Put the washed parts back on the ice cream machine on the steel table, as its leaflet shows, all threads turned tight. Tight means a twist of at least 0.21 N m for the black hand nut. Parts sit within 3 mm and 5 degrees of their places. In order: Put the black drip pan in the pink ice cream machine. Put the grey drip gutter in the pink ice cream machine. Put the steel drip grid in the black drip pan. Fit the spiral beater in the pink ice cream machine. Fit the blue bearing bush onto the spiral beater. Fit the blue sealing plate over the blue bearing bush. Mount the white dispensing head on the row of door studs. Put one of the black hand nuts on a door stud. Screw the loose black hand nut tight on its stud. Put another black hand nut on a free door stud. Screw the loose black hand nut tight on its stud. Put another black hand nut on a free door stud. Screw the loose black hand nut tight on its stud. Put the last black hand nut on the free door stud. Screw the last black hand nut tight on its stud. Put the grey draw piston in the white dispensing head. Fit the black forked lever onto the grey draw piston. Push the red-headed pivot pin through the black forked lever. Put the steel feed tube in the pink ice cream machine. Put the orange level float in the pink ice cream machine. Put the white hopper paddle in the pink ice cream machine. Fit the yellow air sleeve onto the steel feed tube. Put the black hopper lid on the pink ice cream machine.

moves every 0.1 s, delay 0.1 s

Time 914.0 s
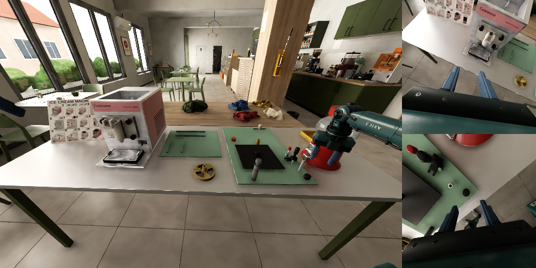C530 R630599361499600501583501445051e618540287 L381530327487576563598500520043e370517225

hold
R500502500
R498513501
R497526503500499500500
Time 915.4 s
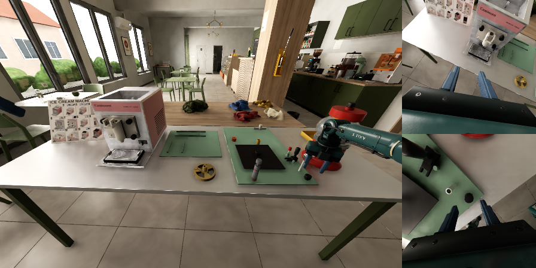C530 R629613363499600501584501446051e616544290 L381530327487576563598500520043e369517225

hold
hold
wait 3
R500511500
R501521500500500499500
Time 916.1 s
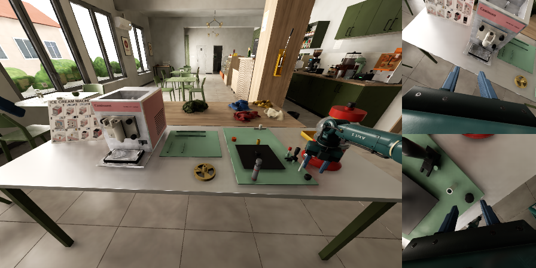C530 R628616363499600501584501446051e616545291 L381530327487576563598500520043e370517225

R501524500
R501520500
R500516500
R500513500
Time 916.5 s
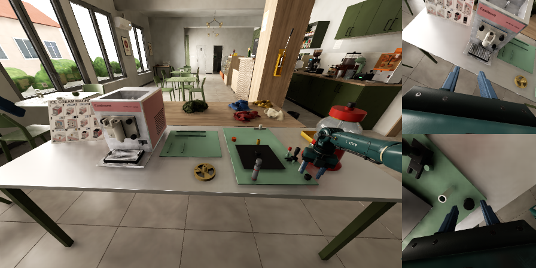C530 R629625363500600501584500446051e614548292 L381530327487576563598500520043e369517225

R500511500
R500510500
R500507500
hold
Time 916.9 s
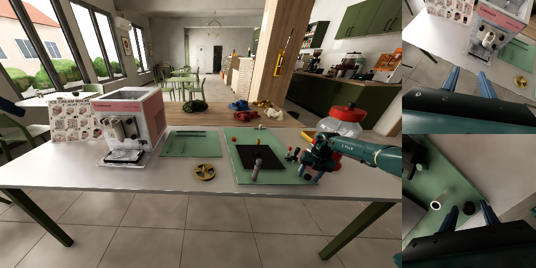C530 R629628363500600501584500446051e613550293 L381530327487576563598500520043e369517225

hold
R500499500500499500460
R500500500500499500460
R500500500500500500460
R500500500500500500461
